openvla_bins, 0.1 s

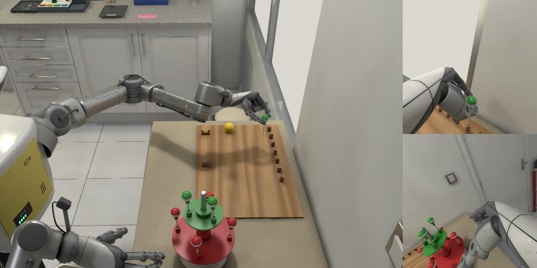R -142 255 849, 57 2 82, 73 44 -52, 104, tips 9 -10 133, 25 112 135, 7 113 135, -11 113 131. L 232 -62 1346, 65 76 7, -68 62 -39, 10, tips 15 -32 134, 16 -68 135, 7 -48 68, -11 -46 60. Base. Camera 986, 0 -78 -62

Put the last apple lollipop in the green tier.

128 128 128 128 128 128 255 128 128 128 128 128 128 128 128 128 128 128 128 119 133 112 128 135 133 0 128 128 128 128 128 128 128 128 128 128 128 128 128 128 128
